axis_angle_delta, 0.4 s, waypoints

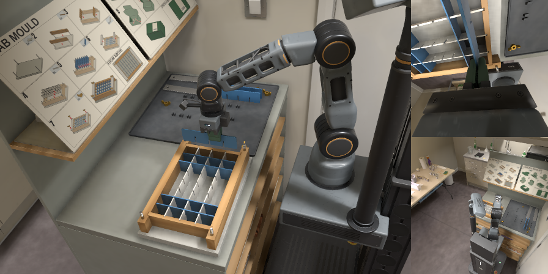R 405 120 161, 0 -1 -100, 5 -100 1, 2. Base. Camera 18 934 968, 34 -66 -67, -92 -37 -10

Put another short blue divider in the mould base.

position: 0.0 8.1 -2.6; rotation: 1.00 -0.01 0.08 0.4; gripper: 0.0
